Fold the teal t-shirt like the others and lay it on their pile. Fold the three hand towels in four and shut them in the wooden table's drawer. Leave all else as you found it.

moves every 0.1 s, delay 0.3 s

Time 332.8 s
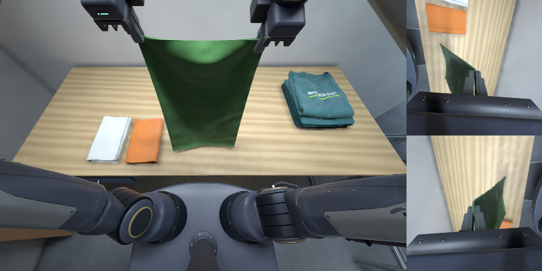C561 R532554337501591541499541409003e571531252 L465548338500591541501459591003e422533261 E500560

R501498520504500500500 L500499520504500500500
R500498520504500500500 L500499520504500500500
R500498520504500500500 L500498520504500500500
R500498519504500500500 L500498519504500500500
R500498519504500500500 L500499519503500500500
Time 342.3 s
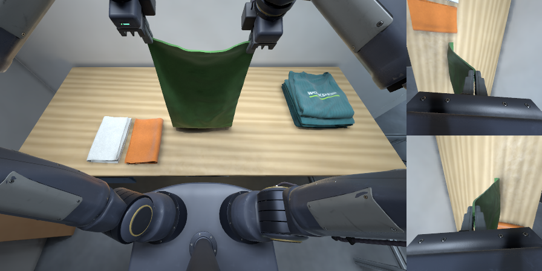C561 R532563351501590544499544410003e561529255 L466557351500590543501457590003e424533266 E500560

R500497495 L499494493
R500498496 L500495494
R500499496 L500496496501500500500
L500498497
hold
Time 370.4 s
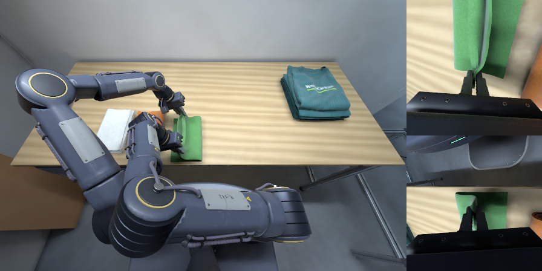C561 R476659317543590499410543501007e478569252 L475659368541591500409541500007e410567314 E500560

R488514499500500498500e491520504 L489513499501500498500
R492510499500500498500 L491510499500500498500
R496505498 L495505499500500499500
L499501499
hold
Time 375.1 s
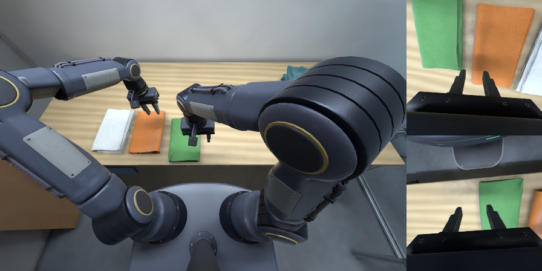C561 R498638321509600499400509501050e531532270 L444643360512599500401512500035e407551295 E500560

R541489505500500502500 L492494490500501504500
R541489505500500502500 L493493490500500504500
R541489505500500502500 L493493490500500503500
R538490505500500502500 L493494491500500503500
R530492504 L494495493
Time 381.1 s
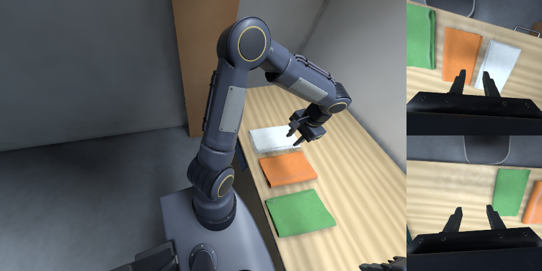C558 R602629223500600500470500595050e548530182 L592638329500600501469500595035e521546334 E572557

B508517581
B508518583
B508518583
B508518582
B508517582
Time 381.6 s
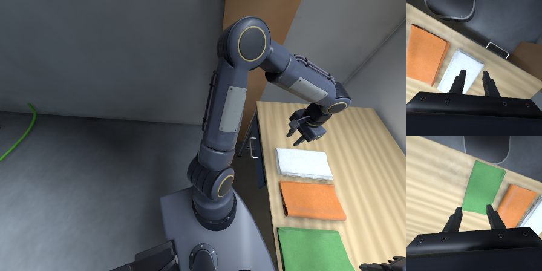C558 R602629223500600500470500595050e548530181 L591638329500600500469500595035e520546334 E572557

B507517579
B507516577
B507515571
B507514567
B506513559
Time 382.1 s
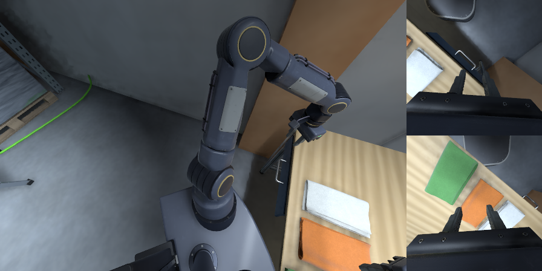C558 R602629223500600500470500595050e550530184 L591638329500600500469500595035e518546335 E572557

B505511551
B504509545
B504507536
B503506527
B502504519
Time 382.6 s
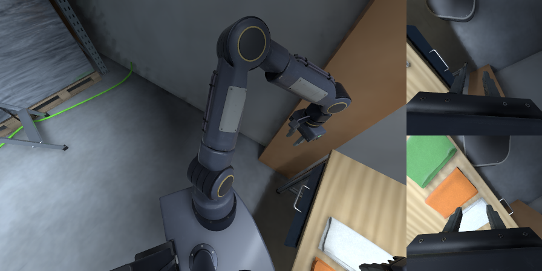C558 R602628222500600500470500595050e548530181 L591638329500600500469500595035e521546333 E572557

B501502509
hold
hold
hold
hold
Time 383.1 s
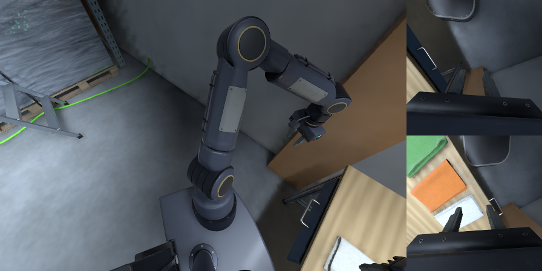C558 R602628222500600500470500595050e548530181 L592638329500600500469500595035e521546333 E572557

E497500
E480501
E452502
E418503
E388505
E367506
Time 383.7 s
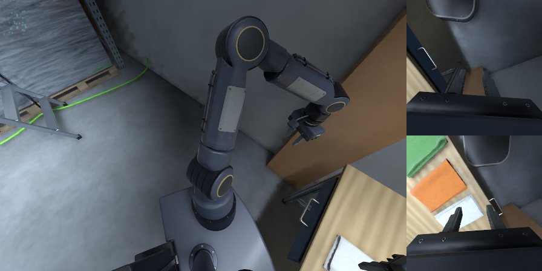C558 R602629223500600500469500595050e549530182 L591638330500600500468500595035e520546334 E571557

E355507
E357506
E369506
E395504
E429503
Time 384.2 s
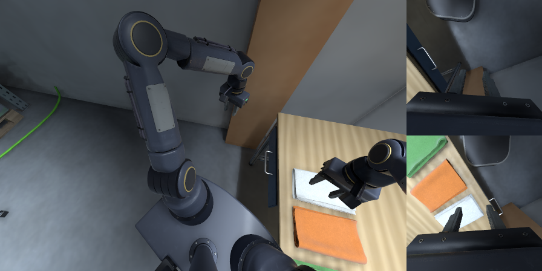C559 R589628282500600500421500562050e568530218 L520638364500600500421500561035e459545328 E537559

hold
hold
hold
hold
hold
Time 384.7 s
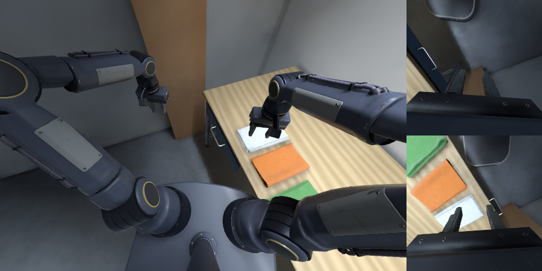C561 R551628321500600500401500513050e565529255 L450637357500600500401500512035e416545295 E507560

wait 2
L506506500501498498500
L512515501501497495500
L520525502502495492500
L525532503502493490500
L529536504503491488500
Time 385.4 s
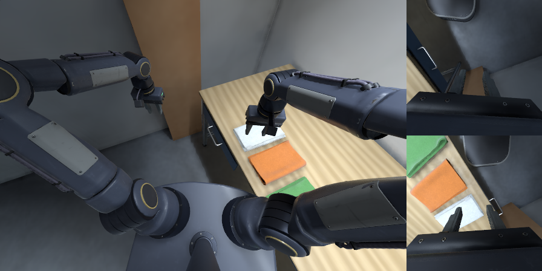C561 R549628322500600500401500511050e565529256 L448638356501600501400501510035e414545294 E506560

L529536504503491488500
L528535504503492488500
L529536504503492488500
L528535505503492489500
L529535504503492488500
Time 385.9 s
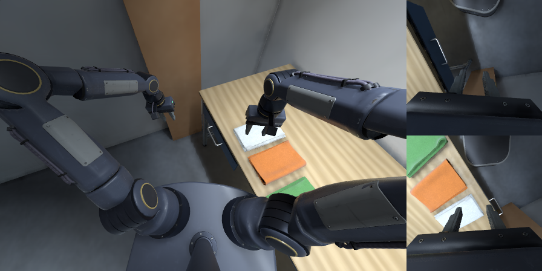C561 R549628322500600500401500511050e565529256 L461655359519598506402519497035e413552304 E506560

L529534504503492488500e500527525
L529534505503493488500
L530534505503495488500
L530533505503496488500
L530533505502496488500
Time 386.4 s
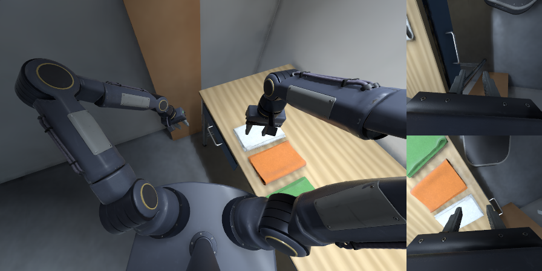C561 R549628322500600500401500511050e565529256 L475673361536592513409538485035e414565317 E506560

L530533505502496488500
L530532505503496488500
L530533505503496488500
L530533505502496488500
L528531505502496488500
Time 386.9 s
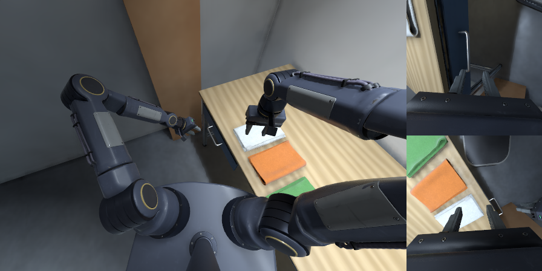C561 R549628322500600500401500511050e565529256 L491692364554582520421557479035e415586331 E506560

L522524504502497491500
L515516503502498494500
L508508501
L502502500
hold
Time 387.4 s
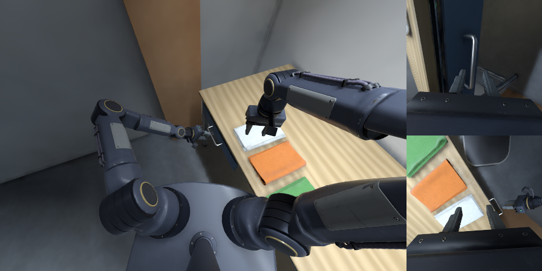C561 R549628322500600500401500511050e565529256 L508710366569567527438575476035e414616335 E506560

hold
hold
hold
L499500499
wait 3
L503501500500500499492
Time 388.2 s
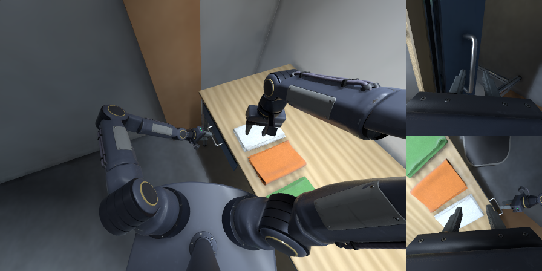C561 R549628322500600500401500511050e565529256 L510713367571565529440576476035e414621334 E506560

L507503501
L511506503
L515508504
L516509505
L515510504
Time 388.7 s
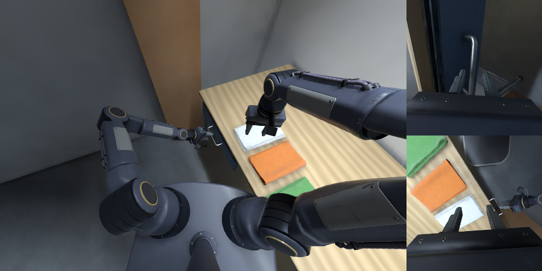C561 R549628322500600500401500511050e565529256 L512714368571564529441577476034e414623334 E506560

L512508504
L507505502
L503502501
hold
hold
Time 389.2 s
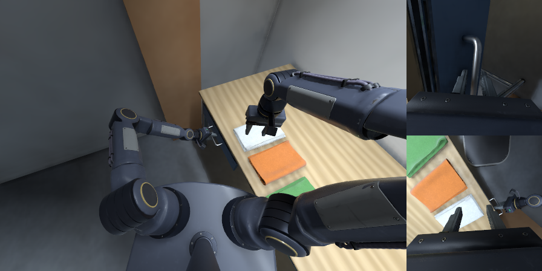C561 R549628322500600500401500511050e565529256 L519719370571564528441577476027e422628337 E506560

hold
L500499499500500500473
hold
hold
hold
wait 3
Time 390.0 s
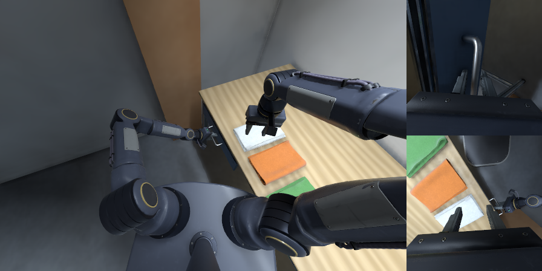C561 R549628322500600500401500511050e565529256 L519720370571564528441577476022e422629337 E506560

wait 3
L498499498
L495499497
L489499495
L483499492
L480499491
L479499490
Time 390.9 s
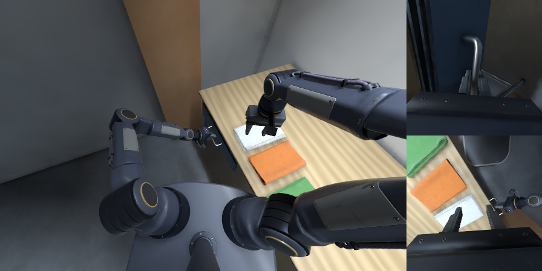C561 R549628322500600500401500511050e564529256 L518719370571564528441577476012e421629336 E506560

L480499491
L480499491
L480499491
L480499491
L480499491
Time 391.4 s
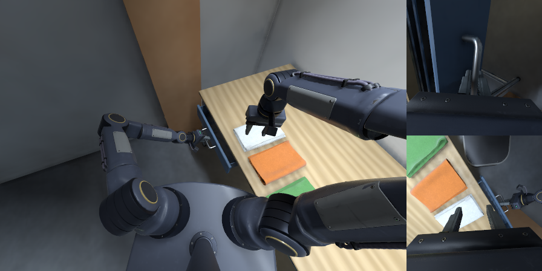C561 R549628322500600500401500511050e565529256 L509719366571564528441577476012e412630331 E506560

L480499491
L480499491
L480499491
L480499491
L480499491
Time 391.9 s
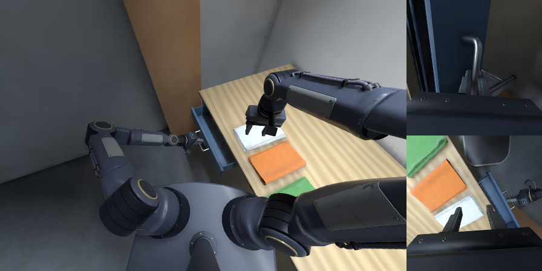C561 R549628322500600500401500511050e565529256 L497719361572564528441577476012e401631324 E506560

L479499491
L480499491
L480499491
L480499491
L480499491
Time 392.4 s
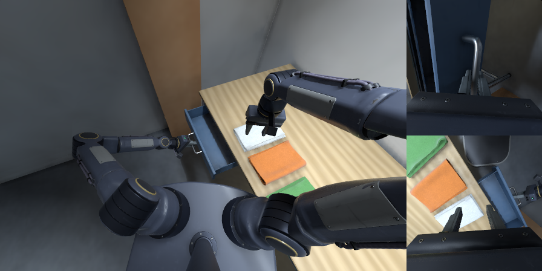C561 R549628322500600500401500511050e565529256 L488719357572564528441577476012e390634313 E506560

L480499491
L483499492
L487499494
L492499496
hold
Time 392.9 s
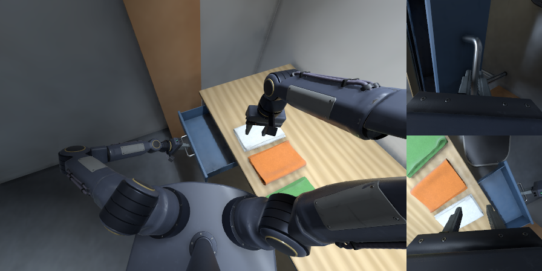C561 R549628322500600500401500511050e565529256 L476719353572564528441577476012e382637300 E506560

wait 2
L498499499
L497499498
L495499497
L494499497
L494499497
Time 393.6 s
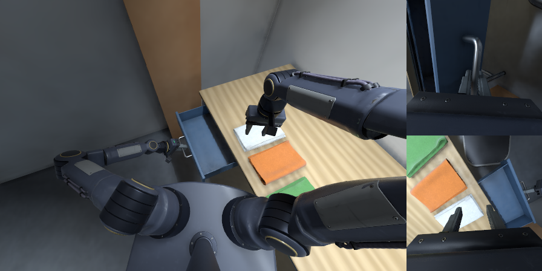C561 R549628322500600500401500511050e565529256 L473719352572564528441577476012e380638296 E506560

L494499497
L494499497
L494499497
L494499497
L494499497
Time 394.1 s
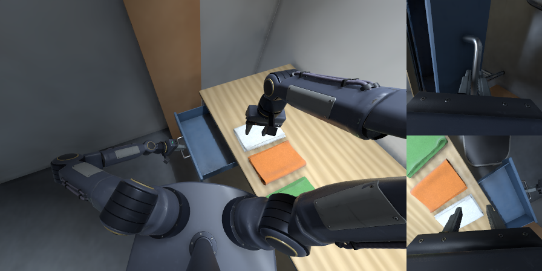C561 R549628322500600500401500511050e565529256 L471719351572564528441577476012e379638293 E506560

L494499497
L494499497
L494499497
L494499497
L494499497
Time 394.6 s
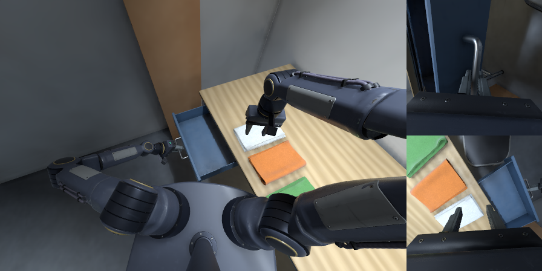C561 R549628322500600500401500511050e565529256 L468719349572564528441577476012e377638289 E506560

L494499497
L494499497
L494499497
L494499497
L495499497
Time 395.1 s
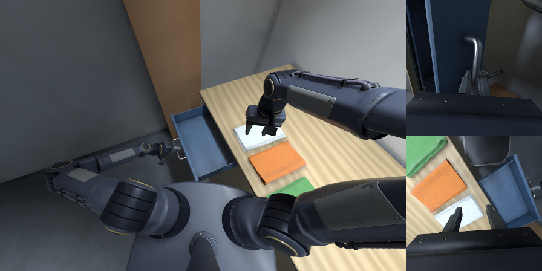C561 R549628322500600500401500511050e565529256 L465719348572564528441577476012e376639286 E506560

L495499497
L494499497
L494499497
L494499497
L494499497
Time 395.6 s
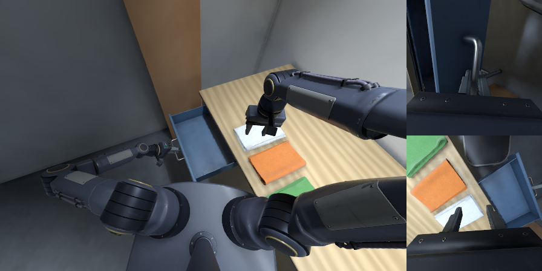C561 R549628322500600500401500511050e565529256 L462719347572564528441577476012e375639283 E506560

L494499497
L495499497
L495499497
L494499497
L494499496
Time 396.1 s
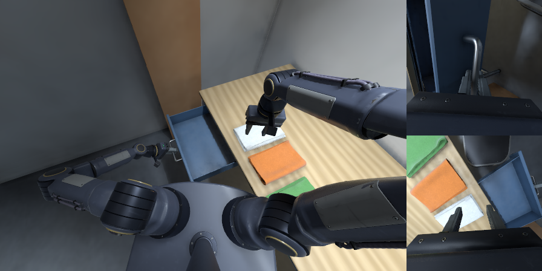C561 R549628322500600500401500511050e565529256 L459719346572564528441577476012e374639280 E506560

L494499497
L495499497
L494499497
L494499497
L494499497
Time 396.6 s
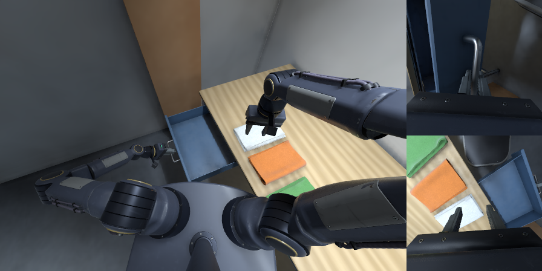C561 R549628322500600500401500511050e565529256 L456719345572564528441577476012e374639277 E506560

L494499497
L494499497
L494499497
L494499497
L495499497
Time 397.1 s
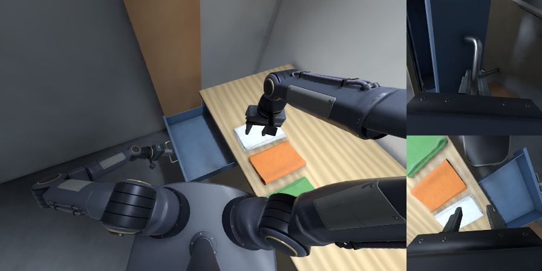C561 R549628323500600500401500511050e565529257 L454719344572564528441577476012e373639274 E506560

L495499497
L494499496
L494499496
L494499497
L495499497
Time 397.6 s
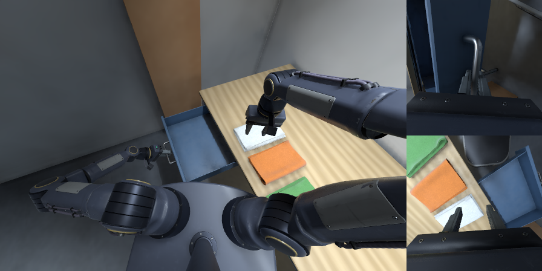C561 R549628323500600500401500511050e565529257 L450719342572564528441577476012e372639271 E506560

L495499497
L494499497
L494499496
L494499496
L495499497
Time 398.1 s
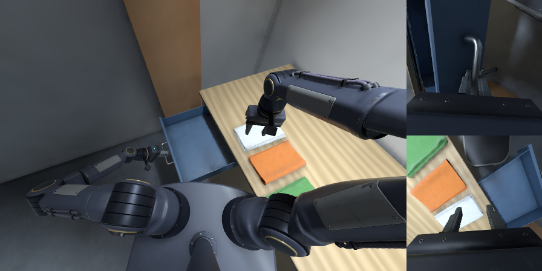C561 R549628323500600500401500511050e565529257 L448719341572564528441577476012e372639269 E506560

L495499497
L494499497
L494499496
L494499496
L495499497
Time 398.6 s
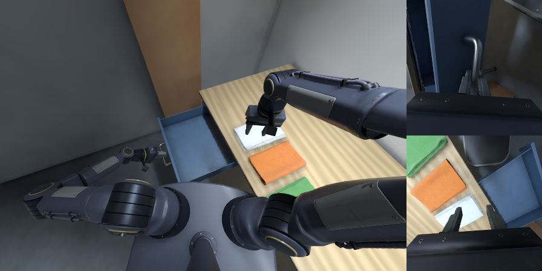C561 R549628323500600500401500511050e565529257 L445719340572564528441577476012e372638266 E506560

L495499497
L495499497
L494499496
L494499496
L495499496
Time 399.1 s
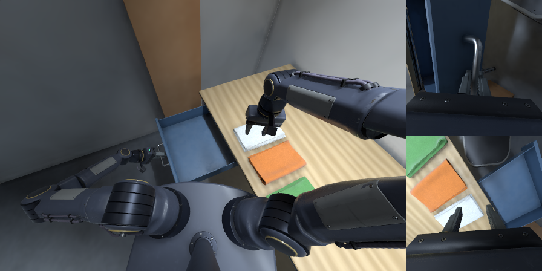C561 R549628323500600500401500511050e565529257 L442719339572564528441577476012e371638264 E506560

L496499497
hold
hold
hold
L500499499500500501516
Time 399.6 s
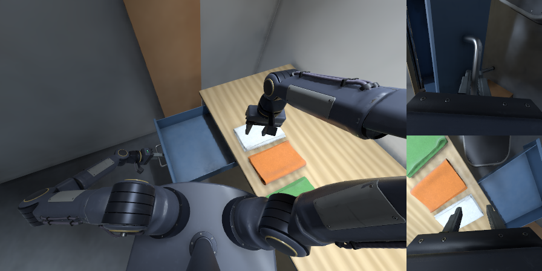C561 R549628323500600500401500511050e565529257 L439719338572564528441577476012e371638262 E506560

hold
L500499499501500500500
hold
hold
hold
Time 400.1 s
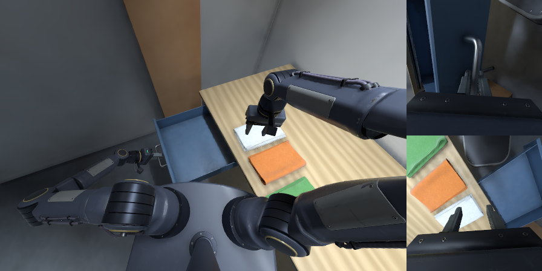C561 R549628323500600500401500511050e565529257 L439719338571564528441577476021e371638262 E506560

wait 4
L501499499
hold
hold
R504501501500499501500 L495494496
R507502504500497501496 L488486494499500500518
R512505509500495502500 L486475493499500502500
R517509514500494503500 L489465494498500504500
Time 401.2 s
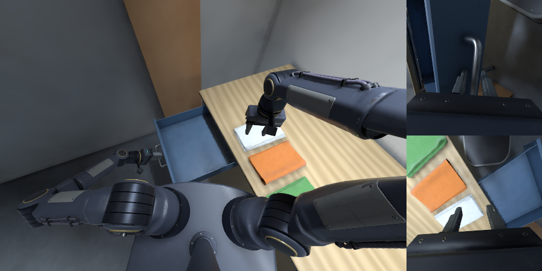C561 R549628323500600500401500511050e565529257 L439719338572564529441577476028e371638261 E506560

R521512517500494503500 L495460496497500507500e492451503
R522513519500494502500 L502457499497500509500
R522513520500494502500 L508457501497500509500
R523514520500494503500 L512457502496500509500
R522514518500495503500 L520463502497500508500
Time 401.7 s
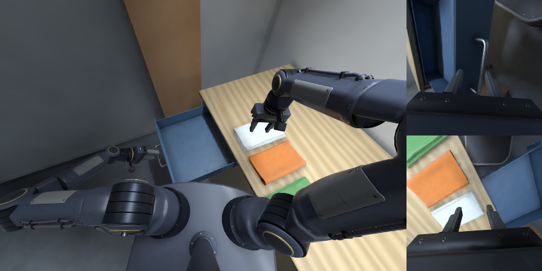C561 R556632329496600499400496503050e563530264 L433705335567569527436572473046e368621259 E506560

R521513516500496502500 L528470503497501507500
R520513516500496502500 L536476504497501506500
R520513515500496502500 L541481506498500505500e527460547
R520513515500496502500 L543483506498500505500e535461548
R520512514501496502500 L544483506498500505500e543459548
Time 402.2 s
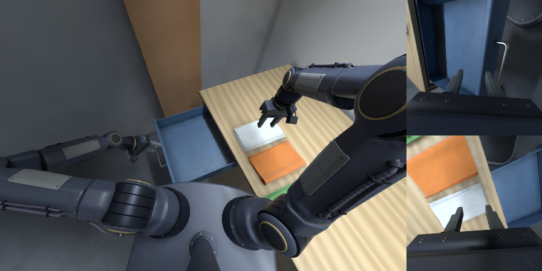C561 R567639339492600497401491493046e562534278 L441685336555580522426559470046e372589274 E506560

R519512514501496502500 L543483506498500505500e549461543
R519513514500496502500 L543483505498500505500e552465536
R520513515500496501500 L544483506498500506500e553470530
R519513515500496501500 L545482506498500506500e551475524
R519513514500496502500 L544482506498500505500e546481519
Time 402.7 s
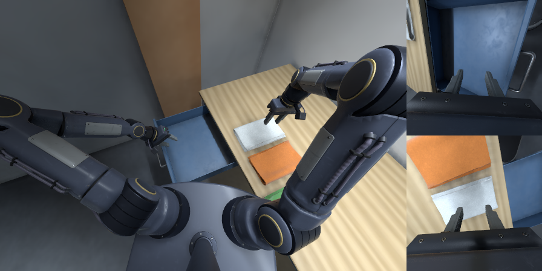C561 R578646347488599497402487485046e566540290 L463676339547586518420551467046e393567299 E506560

R518513514500496502500 L544484506498500505500e542487517
R517513513500496502500 L544487505498500505500e540492517
R515512512500496502500 L544491504498501504500
R513512510500497501500 L546497503498501504500
R511513508501497501500 L546502503499500504500
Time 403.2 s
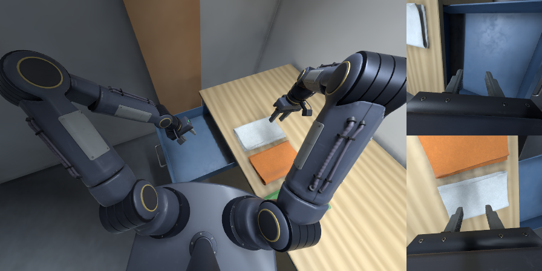C561 R588654356485599495404484478046e571549300 L487667343538591515415541465046e419554311 E506560

R509513507501497501500 L546505502499500503500
R509513506500497501500 L546506502499500503500
R508512506500497501500 L545507502499500503500e540514516
R508512507500497501500 L545507501499500503500e539516514
R508512507500498501500 L546507501499500503500e540517512
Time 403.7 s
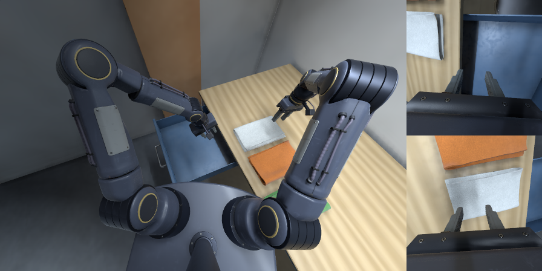C561 R595661361482598494406481471046e576558307 L511666345531594512412533465046e441555320 E506560

R508513506500498501500 L545506502499500503500e539518509
R508513506500497501500 L546506502499500503500e540521508
R507512506500497501500 L544506502499500503500
R505509505500498501500 L535505501
R504506503500499501500 L523503501500500501500
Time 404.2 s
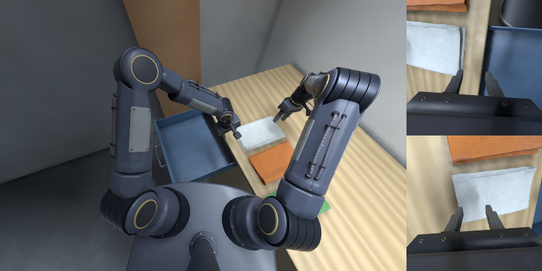C561 R599667365481598492408479467046e580566312 L533670346525596510411527464046e463563326 E506560

R501502501 L511501500
hold
hold
hold
hold
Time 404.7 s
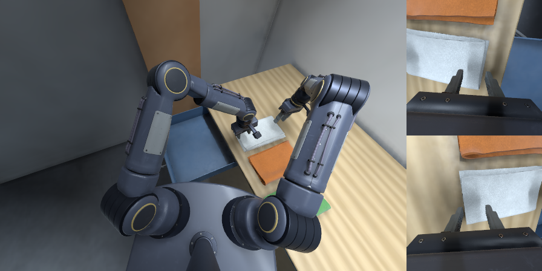C561 R602673367479597491410477464046e582572315 L552673347520598508410522463046e477571327 E506560

hold
L498499500
R498498500
hold
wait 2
R500503499 L499503499
